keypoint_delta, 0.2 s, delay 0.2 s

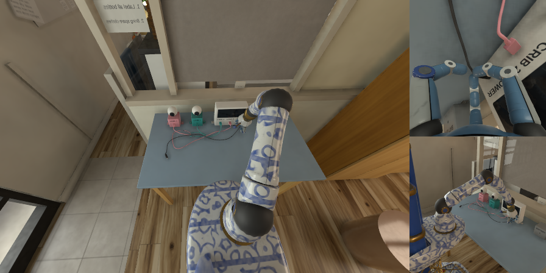R 258 748 662, -5 92 39, -10 -40 91, 16, tips 0 -29 133, 8 -6 134, -8 -4 135. Base. Camera 786, 0 80 60, 100 0 0

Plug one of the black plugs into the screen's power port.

R500500494498494515502506487t500500500i488503494m511502494 B500500500
